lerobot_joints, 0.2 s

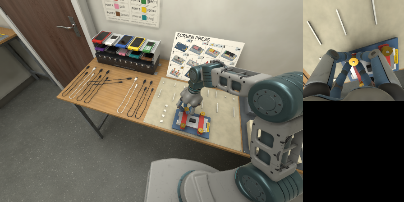R joints 73 -102 26 101 0 54 -167, 457 31 57, 0 0 -100, -96 -27 0, 23, tips 0 -21 158, 22 0 158, 0 22 159, -21 0 158. Torso joints 530. Base. Camera 13 173 690, 59 8 -80, 13 -99 0
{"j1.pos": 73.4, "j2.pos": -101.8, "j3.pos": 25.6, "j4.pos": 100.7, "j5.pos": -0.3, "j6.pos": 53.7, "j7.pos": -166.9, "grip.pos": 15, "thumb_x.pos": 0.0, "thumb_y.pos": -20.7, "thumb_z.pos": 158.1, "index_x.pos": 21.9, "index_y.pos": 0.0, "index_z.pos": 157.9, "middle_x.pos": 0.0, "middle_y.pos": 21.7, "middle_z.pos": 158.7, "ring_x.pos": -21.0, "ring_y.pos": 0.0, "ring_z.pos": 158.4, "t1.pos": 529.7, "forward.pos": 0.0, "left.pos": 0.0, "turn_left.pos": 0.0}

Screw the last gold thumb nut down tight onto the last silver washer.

{"j1.pos": 73.4, "j2.pos": -101.8, "j3.pos": 25.6, "j4.pos": 100.7, "j5.pos": -0.2, "j6.pos": 53.7, "j7.pos": -161.4, "grip.pos": 5, "thumb_x.pos": 0.0, "thumb_y.pos": -17.7, "thumb_z.pos": 156.1, "index_x.pos": 17.9, "index_y.pos": 0.0, "index_z.pos": 155.9, "middle_x.pos": 0.0, "middle_y.pos": 15.7, "middle_z.pos": 155.7, "ring_x.pos": -16.0, "ring_y.pos": 0.0, "ring_z.pos": 155.4, "t1.pos": 529.6, "forward.pos": 0.0, "left.pos": 0.0, "turn_left.pos": 0.0}
